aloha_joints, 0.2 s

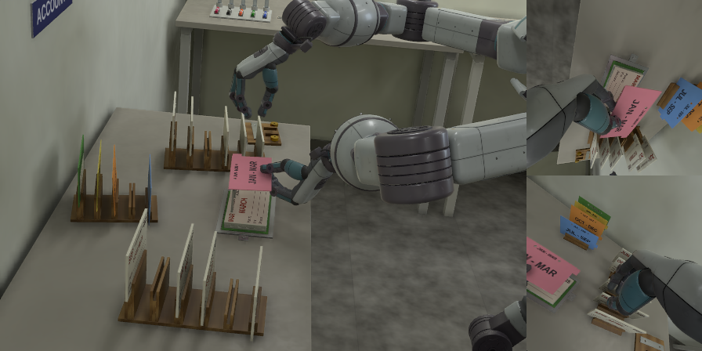R joints 108 59 -75 110 63 -73 48, 760 -260 183, -6 1 -100, 99 8 -6, 14, tips 21 40 153, 34 75 154, 9 76 154. L joints 119 36 -112 123 27 -51 -102, 713 -54 107, 81 -59 -8, 6 -6 100, 0, tips 24 -50 153, 33 -65 154, 6 -65 154. Torso joints 406. Base. Camera 710 1671 907, 1 -91 -42, -100 -5 8
[2.077, 0.632, -1.954, 2.140, 0.466, -0.882, -1.775, 0.00, 0.024, -0.050, 0.153, 0.033, -0.065, 0.154, 0.006, -0.065, 0.154, 1.893, 1.033, -1.314, 1.919, 1.092, -1.270, 0.832, 0.12, 0.021, 0.040, 0.153, 0.034, 0.075, 0.154, 0.009, 0.076, 0.154, 0.406, 0.000, 0.000, 0.000]

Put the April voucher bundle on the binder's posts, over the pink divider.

[2.109, 0.628, -1.975, 2.128, 0.549, -0.840, -1.794, 0.00, 0.027, -0.085, 0.135, 0.029, -0.044, 0.143, 0.007, -0.053, 0.147, 1.800, 1.194, -1.301, 2.024, 0.945, -1.062, 0.847, 0.12, 0.021, 0.040, 0.153, 0.034, 0.075, 0.154, 0.009, 0.075, 0.154, 0.407, 0.000, 0.000, 0.000]
